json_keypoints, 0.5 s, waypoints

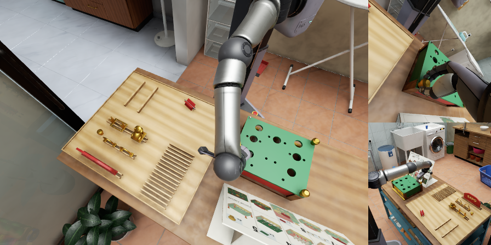R 376 -492 116, 0 -1 -100, -21 98 -1, 18, tips 12 23 105, 20 53 105, 5 54 105, -9 36 47. Base. Camera 466 -729 748, -43 23 -88, 51 86 -3
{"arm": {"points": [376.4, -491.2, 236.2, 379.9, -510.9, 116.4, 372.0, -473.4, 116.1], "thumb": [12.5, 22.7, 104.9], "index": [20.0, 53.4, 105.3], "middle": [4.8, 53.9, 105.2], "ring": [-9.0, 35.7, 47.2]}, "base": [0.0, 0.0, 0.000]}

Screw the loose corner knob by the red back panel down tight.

{"arm": {"points": [377.8, -491.8, 235.7, 367.2, -497.3, 115.8, 387.0, -484.8, 115.7], "thumb": [14.3, 36.4, 100.8], "index": [19.2, 48.6, 104.0], "middle": [4.8, 48.6, 102.4], "ring": [-9.1, 35.7, 47.2]}, "base": [0.0, -0.1, 0.000]}
